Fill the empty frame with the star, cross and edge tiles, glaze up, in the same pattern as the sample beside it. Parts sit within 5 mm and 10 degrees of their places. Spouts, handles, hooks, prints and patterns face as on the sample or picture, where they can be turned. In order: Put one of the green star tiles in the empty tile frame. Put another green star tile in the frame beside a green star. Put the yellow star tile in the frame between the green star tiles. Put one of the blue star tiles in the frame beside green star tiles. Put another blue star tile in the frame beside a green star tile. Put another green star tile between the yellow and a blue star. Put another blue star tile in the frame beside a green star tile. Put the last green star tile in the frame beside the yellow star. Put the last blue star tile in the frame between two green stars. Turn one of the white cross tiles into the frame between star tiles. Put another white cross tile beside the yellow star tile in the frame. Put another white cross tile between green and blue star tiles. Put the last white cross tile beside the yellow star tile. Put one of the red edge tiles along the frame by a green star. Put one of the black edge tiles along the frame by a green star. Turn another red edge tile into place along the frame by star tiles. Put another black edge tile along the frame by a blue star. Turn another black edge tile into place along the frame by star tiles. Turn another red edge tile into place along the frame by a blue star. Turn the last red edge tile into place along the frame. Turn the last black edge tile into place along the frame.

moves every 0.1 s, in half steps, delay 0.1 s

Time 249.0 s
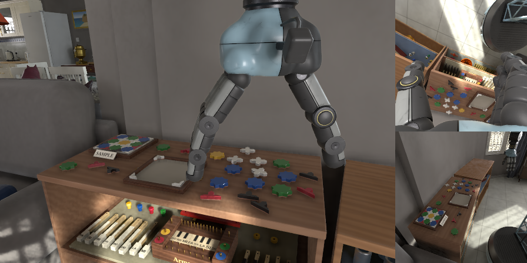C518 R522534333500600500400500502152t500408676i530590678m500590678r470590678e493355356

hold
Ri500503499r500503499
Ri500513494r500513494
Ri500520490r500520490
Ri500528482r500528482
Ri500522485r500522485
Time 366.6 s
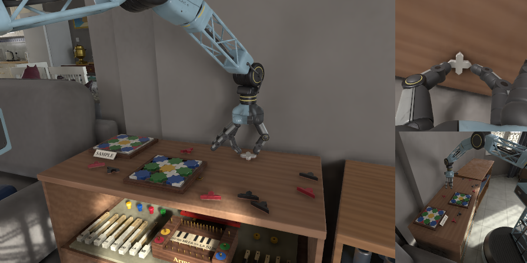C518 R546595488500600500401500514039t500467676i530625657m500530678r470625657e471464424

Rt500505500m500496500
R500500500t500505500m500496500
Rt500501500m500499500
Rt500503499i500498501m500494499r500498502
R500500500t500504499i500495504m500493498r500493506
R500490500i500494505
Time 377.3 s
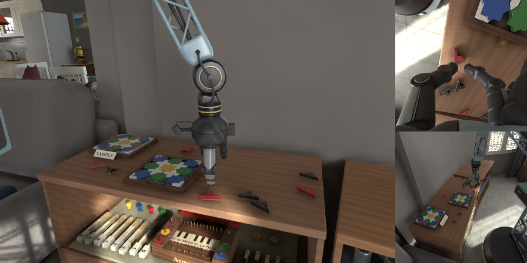C518 R508588421500600500513500599012t500481676i530624657m500516678r470622659e451418412

R498532498r500503497
R498534498
R500528500
R500520500t500502500m500499500
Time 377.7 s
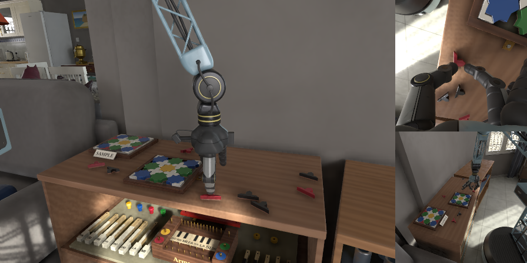C518 R508594421500600499512501599012t500481676i530624657m500516678r470621660e454422413

R498512500t500505500m500495500
R500506500500498500500
R500502500t500504500m500495500
Rt500505500m500500499
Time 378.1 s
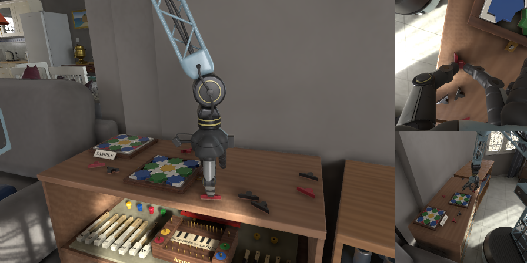C518 R508595421500600499512501599006t500485676i530624657m500514679r470621660e455423413

Rt500501500m500497499
Rt500504498i500498502m500492497r500502498
R498502500t500506497i500494505m500486495r500498502
R498492500t500508496i500493506m500484494r500494505
R496480500i500492506m500485494r500492506
R486466507502502500500i500492506r500492506
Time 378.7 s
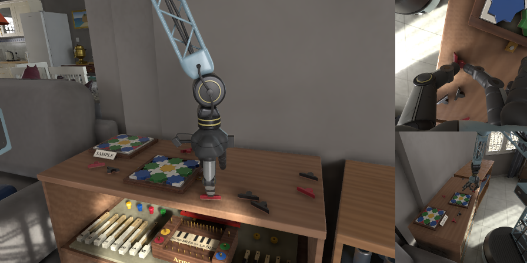C518 R508594421500600499512501599006t500485676i530619662m500514678r470617663e454422413

R469460514500504500500i500492506r500493505
R444464528500508500500i500492505r500493504e441468518
R420474539500512500500i500492505e430474529
R403488549500514500500i500492505r500495503
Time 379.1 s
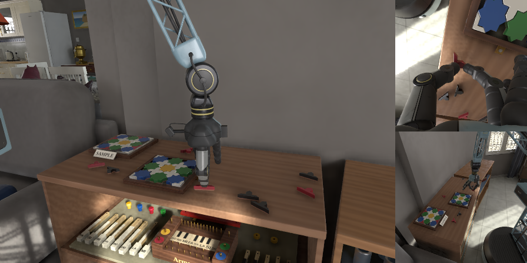C518 R499587425500600500516500599006t500485676i530609669m500514678r470608670e443415415

R391496551500516500500i500492505r500493504
R387502556500516500500i500492504r500493504
R387504556498516502500
R395508551498514502500
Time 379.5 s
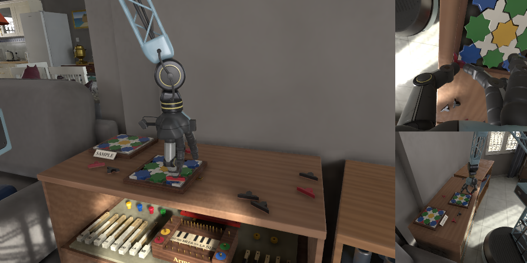C518 R477586436501600500527500596006t500485676i530600674m500514678r470600674e428412422

R409510544500512502500i500496502r500498501e434502530
R432510531500510502500e453504523
R457508521500506500500e471504514
R481506511e488502507
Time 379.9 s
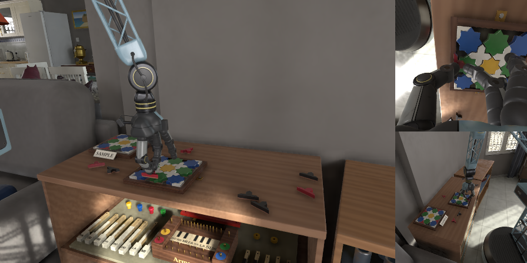C518 R460588444500600499535501594006t500485676i530596676m500514678r470598675e417413428

R492502503e498500500
R500500500502500502500e504498498
Re504498498
R502500498500502500500
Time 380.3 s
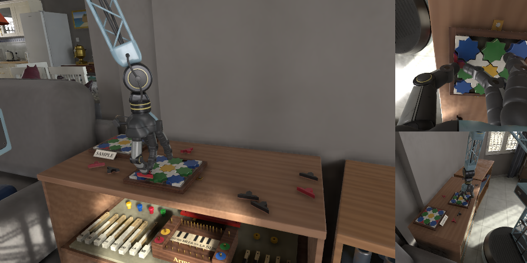C518 R459589445500600500536500593006t500485676i530595677m500514678r470598675e416413428

hold
hold
hold
R500502500502500500500
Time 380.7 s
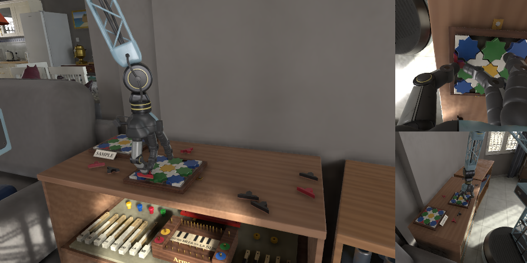C518 R459589445500600500536500593006t500485676i530595677m500514678r470598675e416413428

R498506500
R500510500502500498500
R498510500
R498510500502500500500
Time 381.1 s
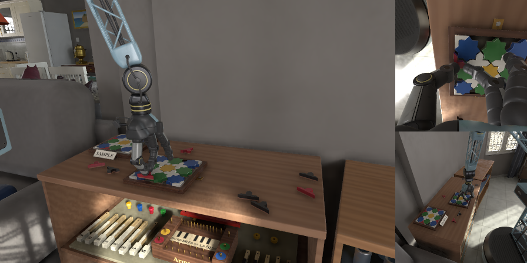C518 R459590445501600501536499593006t500485676i530595677m500514678r470598675e418414428

R500510500
R502510500
R500508500
hold
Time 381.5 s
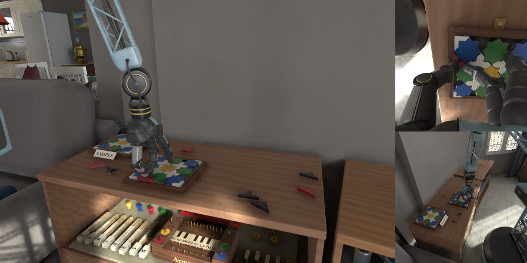C518 R459592445501600502536498593006t500485676i530595677m500514678r470598675e421415428

hold
R500500500
hold
Rr500499500
Rt500506498i500508496m500489496r500506496
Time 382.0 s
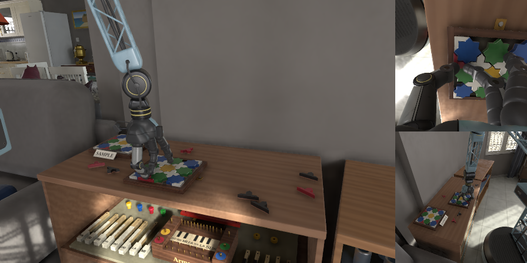C518 R459593445501600502536498593006t500485676i530595677m500514678r470598675e421415428

R500498500t500501499i500520488m500496498r500516491
Rt500497500i500521487m500501500r500516490
R500498500i500516489m500502500r500516489
R500492500t500497500i500513490r500511491
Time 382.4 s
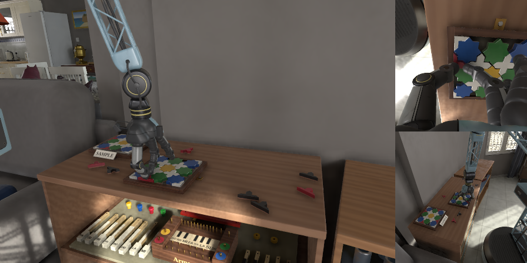C518 R459592445501600502536498593008t500483676i530615665m500514678r470613666e421415428

R496484500t500499500i500510492r500511491
R484476507498502500500
R469470518t500499500
R446472532498504500500
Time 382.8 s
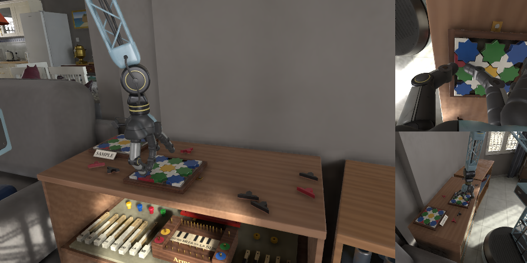C518 R456588446501600501537499593011t500482676i530624657m500516678r470624658e414412427

R423480543498506502500
R403488555498508500500
R392496561498508500500
R396502557500508500500
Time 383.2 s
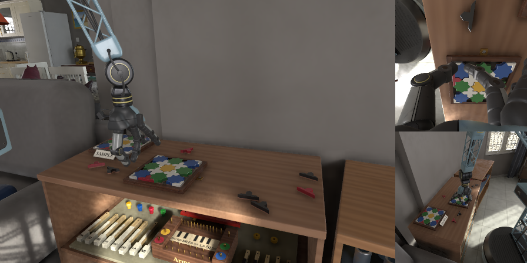C518 R438585457500600500542500591012t500481676i530624657m500516678r470624657e395411431

R409506550500508500500
R434506536
R458506525500504502500
R481504511
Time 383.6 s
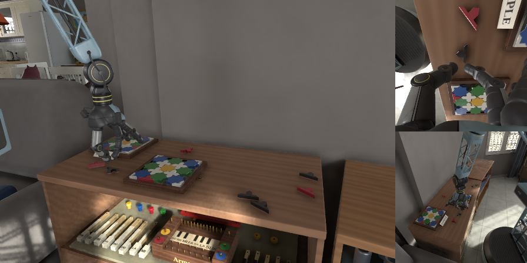C518 R423586465500600500546500589012t500481676i530624657m500516678r470624657e382413433

hold
hold
hold
hold
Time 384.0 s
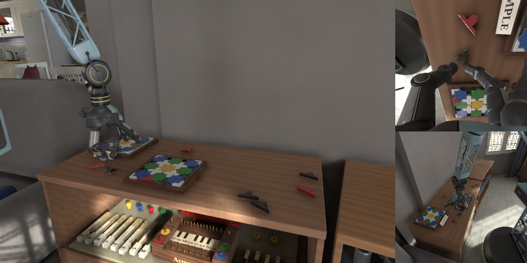C518 R422586466500600500546500589012t500481676i530624657m500516678r470624657e382413433

hold
R500512502e495510510
R498524502e501518516
R498534504
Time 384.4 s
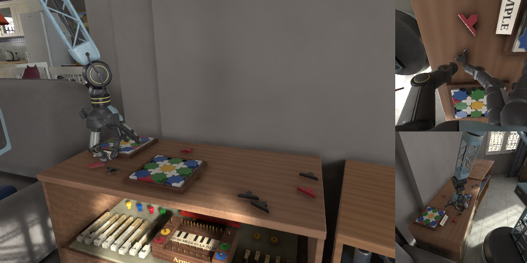C518 R422589466500600500546500589012t500481676i530624657m500516678r470624657e382415435

R500534502
R500528500500498500500
R498520500t500502500m500497500
R500510500t500505500m500494500
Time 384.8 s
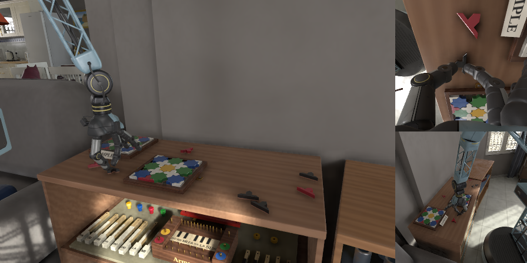C518 R422595466500600500545501589011t500481676i530624657m500516678r470624657e385419438

R500506500
Rt500505500m500494500
Rt500502499m500497498
Rt500505498i500497503m500492496r500498502
Rt500508496i500493506m500487494r500493506
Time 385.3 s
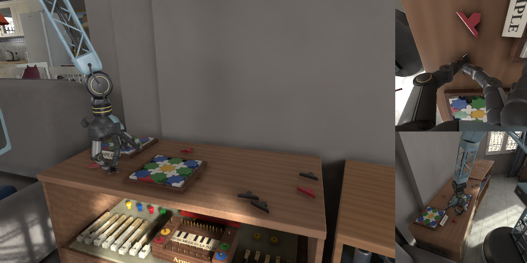C518 R422595466500600500545500589006t500484677i530624657m500513679r470624657e385419438

R500500500t500509496m500485493
R500490500i500492506r500492506
R502478500i500492506r500492506
R512466503i500492506r500492506
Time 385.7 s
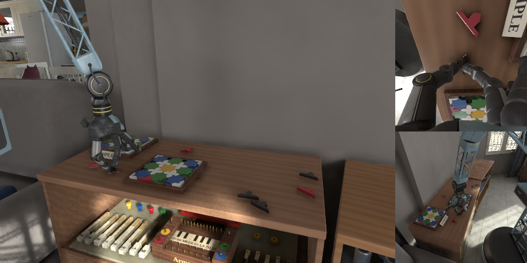C518 R422594466500600500545500589006t500484676i530616664m500513679r470616664e385418437

R531460510i500492505r500492505
R559466518500498500500i500492505r500492505
R582476523500494500500i500492505r500492505
R602488529500494500500i500492505r500492505e543518513
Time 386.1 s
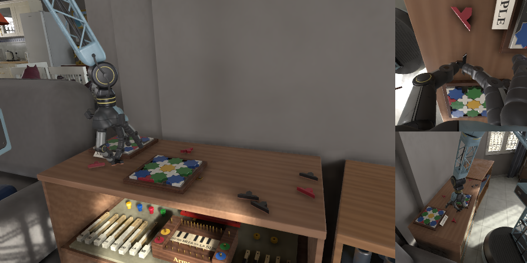C518 R430587469500600500544500590006t500484676i530607670m500513679r470607670e388416436

R612496533500494500500i500492504r500492504
R615502534500494498500
R616504532500494498500
R606506531502494500500i500496502r500496502
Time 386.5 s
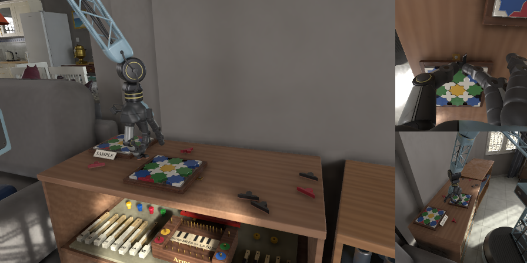C518 R453586475500600499540501592006t500484676i530598675m500513679r470598675e399423440

R594508528502494500500e555536516
R569510519
R543508513
R520504505
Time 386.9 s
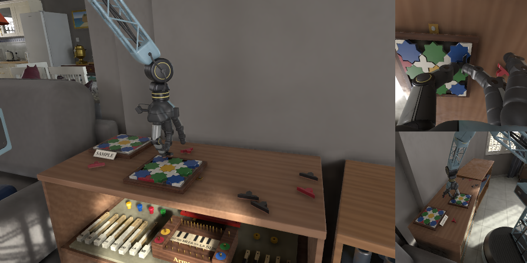C518 R471588480499600500537501593006t500484676i530595677m500513678r470595677e408429443

R508500503
hold
R498500500500498498500
hold
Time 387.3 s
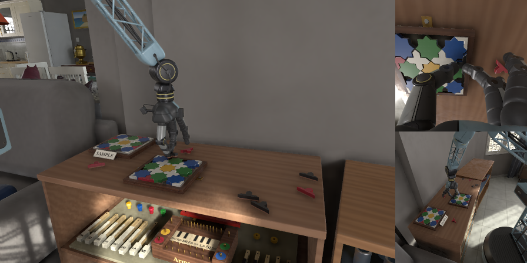C518 R473588481500600500537500593006t500484676i530594677m500513678r470594677e409430443

R498500500500500500500
R500500500
R502504500502498500500
R504506500504496500500
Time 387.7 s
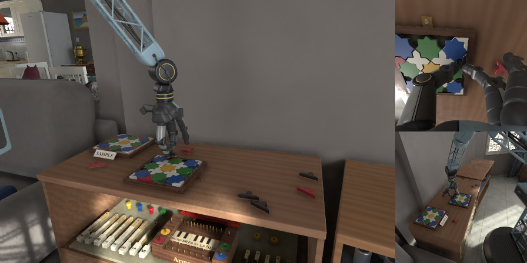C518 R473588481500600500537500593006t500484676i530594677m500513678r470594677e409430443

R502508500
R502510500
R500510500
R500510500
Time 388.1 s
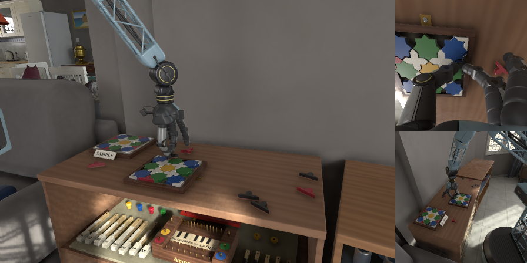C518 R473590481500600502535498594006t500484676i530594677m500513678r470594677e411430443

R500510498
R500510498
hold
hold
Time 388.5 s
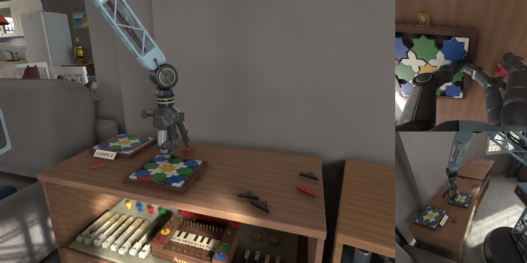C518 R473592481500600502535498594006t500484676i530594677m500513679r470594677e412431443

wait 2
Rt500508496i500503498m500486494r500503498
R500498500t500504498i500515492m500493497r500515492
Rt500500499i500520488m500500499r500520488
R500498500t500499500i500522487m500502500r500522487
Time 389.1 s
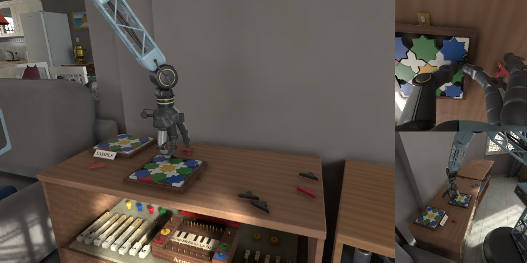C518 R473592481500600502535498594006t500483676i530602673m500513678r470602673e412431443

R500492500i500517487m500503500r500517487
R502484500i500512491r500512491
R514474493498502500500i500507494r500507494
R529468484498504500500t500498500m500501500
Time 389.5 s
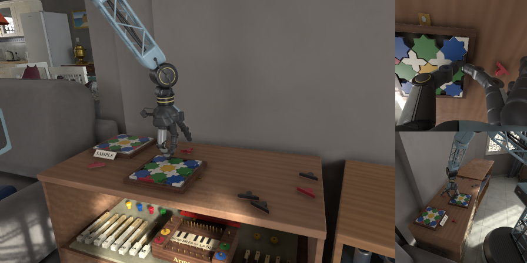C518 R473590481500600502535498594009t500483676i530623658m500515678r470623658e411430442

R554470470498508500500m500501500
R577478457498514500500i500503497r500503497
R597488445498516502500e553506486
R608492439500518502500e563512486
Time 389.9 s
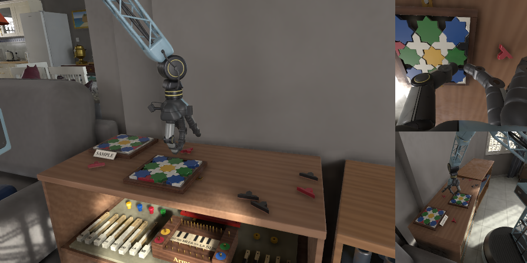C518 R486585474500600500542500591011t500481676i530622660m500516678r470622660e419428439

R612496436500518500500e569516483
R612498438500518498500e571518481
R612500438500518500500e571522481
R612500438500518500500
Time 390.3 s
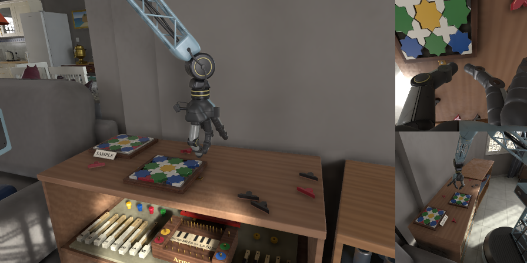C518 R508584461500600500553500585012t500481676i530623659m500516678r470623659e433432435

R612500436500518500500
R610500437500518498500
R610500437500518498500
R610500439500518498500e569538475
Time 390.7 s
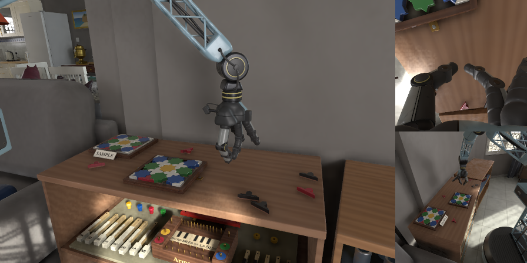C518 R534584446500600500565500576012t500481676i530623659m500516678r470623659e449438430

R610500439500520500500e570542473
R612500438500520500500e570544469
R612502438502518498500e572546463
R608504439502518498500e572550461
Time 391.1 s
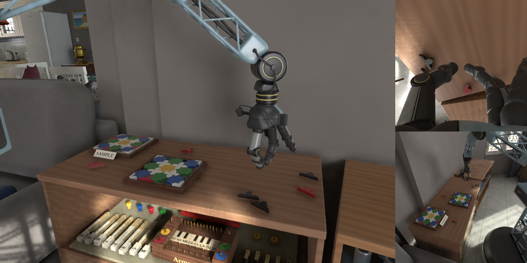C518 R555584435499600499574501567012t500481676i530623659m500516678r470623659e464448424

R600506443500516498500e566550462
R589508450500514498500e560550464
R564512464502510498500
R542508475502508498500
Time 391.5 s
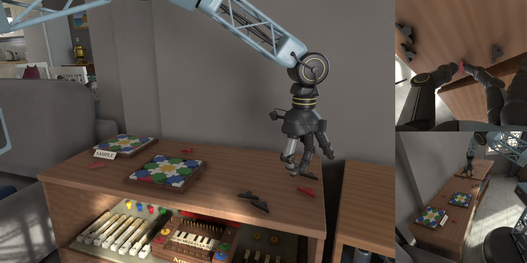C518 R576586423499600500581501558012t500481676i530623659m500516678r470623659e476458416

R519502489
hold
R500500500
hold
